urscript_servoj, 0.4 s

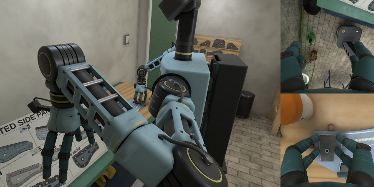R joints 38 103 -72 110 -91 56 113, 307 -498 853, 0 0 -100, 23 97 0, 35, tips 19 -25 131, 19 27 131, -19 26 131, -19 -26 131. L joints 104 107 -74 130 -73 115 -63, 272 409 1124, 0 0 -100, 0 -100 0, 112, tips 19 66 131, 19 -66 131, -19 -66 131, -19 66 131. Torso joints 724. Base. Camera 42 748 1444, 20 -90 -38, -97 -23 5
servoj([0.6638, 1.8016, -1.2536, 1.9211, -1.5896, 0.9720, 1.9642]) # right
rq_move(174) # right
set_thumb([0.019, -0.025, 0.131]) # right
set_index([0.019, 0.027, 0.131]) # right
set_middle([-0.019, 0.026, 0.131]) # right
set_ring([-0.019, -0.026, 0.131]) # right
servoj([1.8161, 1.8653, -1.2834, 2.2713, -1.2712, 2.0120, -1.1073]) # left
rq_move(0) # left
set_thumb([0.019, 0.066, 0.131]) # left
set_index([0.019, -0.066, 0.131]) # left
set_middle([-0.019, -0.066, 0.131]) # left
set_ring([-0.019, 0.066, 0.131]) # left
set_torso([0.724])
set_base([0.000, 0.000, 0.0000])

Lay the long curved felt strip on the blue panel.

servoj([0.7559, 1.7712, -1.1851, 1.9221, -1.5751, 1.1325, 1.8642]) # right
rq_move(152) # right
set_thumb([0.019, -0.031, 0.131]) # right
set_index([0.019, 0.030, 0.131]) # right
set_middle([-0.019, 0.031, 0.131]) # right
set_ring([-0.019, -0.031, 0.131]) # right
servoj([1.8167, 1.8608, -1.2814, 2.2679, -1.2698, 2.0150, -1.1054]) # left
set_torso([0.723])
